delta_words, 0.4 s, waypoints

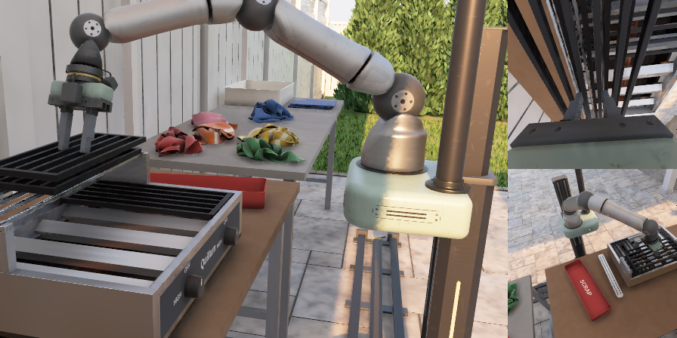R -337 229 996, -8 94 -33, 97 0 -25, 36. Camera 441, 1 26 97, 100 -3 0

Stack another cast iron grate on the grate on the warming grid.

R left 9 down 11 away 7 ccw 1 tipleft 1 close 35
